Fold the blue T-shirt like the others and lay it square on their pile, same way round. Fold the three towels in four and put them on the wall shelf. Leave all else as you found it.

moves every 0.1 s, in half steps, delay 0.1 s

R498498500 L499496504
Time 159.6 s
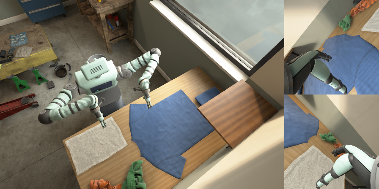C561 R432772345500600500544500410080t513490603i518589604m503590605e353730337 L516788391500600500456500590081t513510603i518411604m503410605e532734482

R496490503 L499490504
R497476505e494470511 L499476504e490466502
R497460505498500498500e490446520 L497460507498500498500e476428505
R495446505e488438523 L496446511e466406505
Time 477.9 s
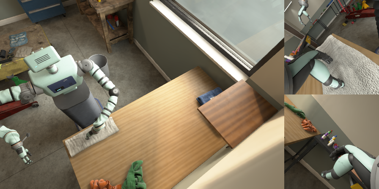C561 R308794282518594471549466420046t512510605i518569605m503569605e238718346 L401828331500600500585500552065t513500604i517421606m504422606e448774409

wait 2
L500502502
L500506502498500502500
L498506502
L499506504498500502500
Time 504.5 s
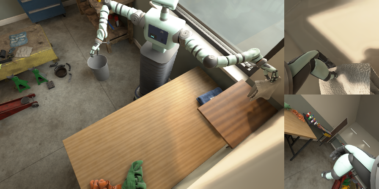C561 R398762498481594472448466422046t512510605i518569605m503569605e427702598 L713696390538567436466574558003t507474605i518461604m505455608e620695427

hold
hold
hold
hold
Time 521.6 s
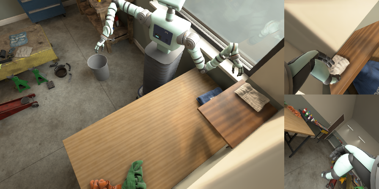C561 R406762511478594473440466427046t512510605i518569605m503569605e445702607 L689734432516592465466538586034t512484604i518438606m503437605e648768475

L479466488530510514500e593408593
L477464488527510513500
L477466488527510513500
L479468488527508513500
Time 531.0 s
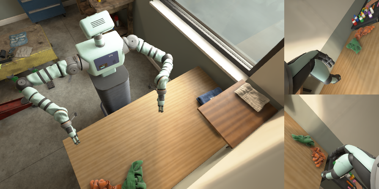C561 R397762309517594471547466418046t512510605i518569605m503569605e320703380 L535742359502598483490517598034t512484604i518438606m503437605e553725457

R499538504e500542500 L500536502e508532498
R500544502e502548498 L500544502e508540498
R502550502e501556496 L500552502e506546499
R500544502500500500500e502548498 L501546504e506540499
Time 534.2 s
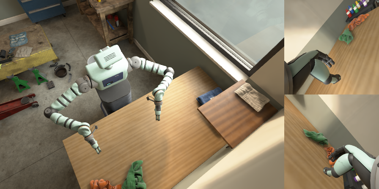C561 R427802299518595474552468421032t513518604i518562606m503564605e338767358 L535785359502599483490517598034t512484604i518438606m503437605e564763455

R583488475500494500500
R582496481500494500500
R581504485500494500500
R579508488500494500500
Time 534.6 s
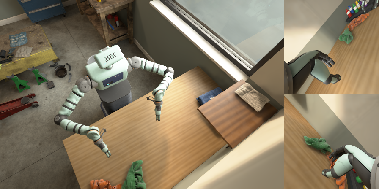C561 R446801293518595475556469423037t513515605i518565606m503564606e355775348 L535785359502599483490517598034t512484604i518438606m503437605e564763455

R579510488500494500500
R579510488498496500500
R579510488498496500500
R579510488500494498500
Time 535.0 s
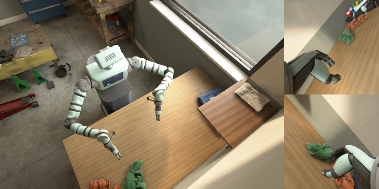C561 R464803290518595476560470426037t513515605i518565606m503564606e372780343 L535785359502599483490517598034t512484604i518438606m503437605e564763455

R579510488500494498500
R577510488500496500500
R577512488500496500500
R569516488500494498500
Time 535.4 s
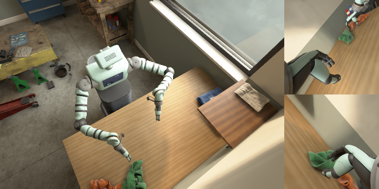C561 R482806286519596477563471428037t513515605i518565606m503564606e390781341 L535785359502599483490517598034t512484604i518438606m503437605e564763455

R559520488500494498500
R546526486500496500500
R538534486500496500500
R534538485502496500500
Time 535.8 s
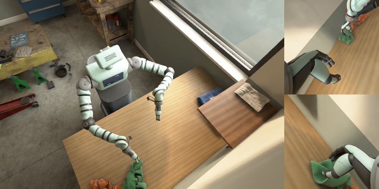C561 R496810283519596479567471431037t513515605i518565606m503564606e406779343 L536785360502599483490517598034t512484604i518438606m503437605e564763455

R532536485502498500500
R521532492500498500500
R509530496
R500526498
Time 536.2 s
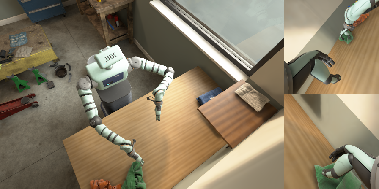C561 R504818280519596480569473433037t513515605i518565606m503564606e418778346 L536785360502599483490517598034t512484604i518438606m503437605e564763455

R496526501
R496526501
R496522503
R495510503
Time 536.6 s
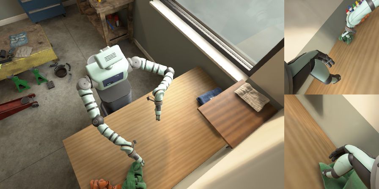C561 R505825280520596480569472433037t513515605i518565606m503564606e421779348 L535785360502599483490517598034t512484604i518438606m503437605e564763455

hold
hold
R497496505
hold
hold
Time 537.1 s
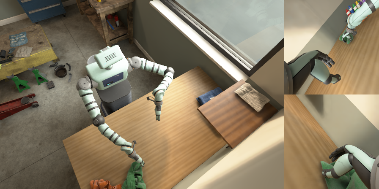C561 R504827280520596480569472433037t513515605i518565606m503564606e422780349 L535785360502599483490517598034t512484604i518438606m503437605e564763455

R493498507500500498500
R490500512
R489500515498500498500
R488500513498500498500
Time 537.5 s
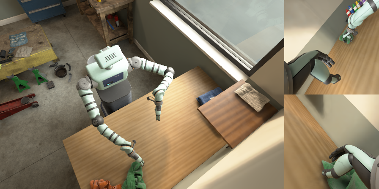C561 R504827281520596480568471433037t513515605i518565606m503564606e420781348 L536785360502599483490517598034t512484604i518438606m503437605e564763455

R492504510
R495508505
R496504503
hold
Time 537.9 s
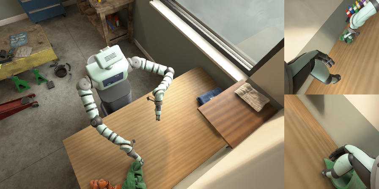C561 R503829282521596479568470433037t513515605i518565606m503564606e417784348 L535785360502599483490517598034t512484604i518438606m503437605e564763455

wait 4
R497496505
hold
hold
Rt500504500i500497500m500497500
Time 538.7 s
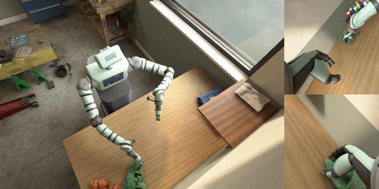C561 R503829282521596479568470433037t513515605i518565606m503564606e417784348 L536785360502599483490517598034t512484604i518438606m503437605e564763455

R498496500t500506500i500494500m500494500
R498498500t500506500
R500498502t500505500i500494500m500494500
R500498502t500505500i500494500m500494500
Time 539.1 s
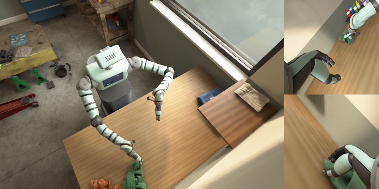C561 R503829282521596479568471433027t513520605i518560606m503559606e417784348 L536785360502599483490517598034t512484604i518438606m503437605e564763455

Rt500505500i500494500m500494500
R498498502t500504500i500494500m500494500
R498498500t500504500i500494500m500494500
R498498500t500505500i500494500m500494500
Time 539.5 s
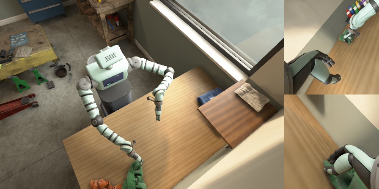C561 R503830281521596479568470433015t513525605i518553606m503552606e419783349 L535785360502599483490517598034t512484604i518438606m503437605e564763455

Rt500505500i500494500m500494500
R498496502t500505500i500493500m500494500
R500496500t499506499i500493499m500494499
Rt499506499i500492498m500494499
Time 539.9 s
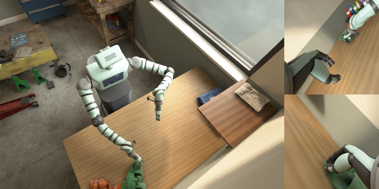C561 R504830281521596479568471433003t513530605i518546606m503545606e420783349 L535785360502599483490517598034t512484604i518438606m503437605e564763455

R498498502t500506500i500494498m500494500
R498498502t500505500
R498498502t500507500
Rt500509499
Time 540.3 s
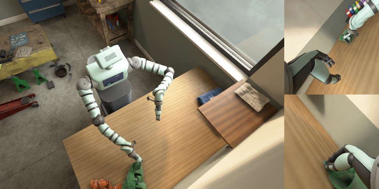C561 R504830280521596479568470433000t513532606i518541605m503541607e421782349 L535785360502599483490517598034t512484604i518438606m503437605e564763455

Rt501514495i499495498m501494497
Rt502525490i498487494m502490494
Rt503532484i497481490m502487492
Rt504529485m502489493
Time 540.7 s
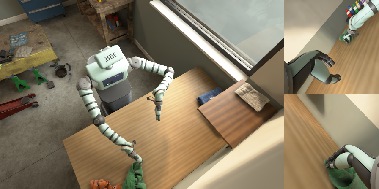C561 R504830280521596479568470433000t512538605i518542605m502538606e422782350 L536785360502599483490517598034t512484604i518438606m503437605e564763455

Rt505525487m502492495
hold
hold
hold
R495484505498500498500
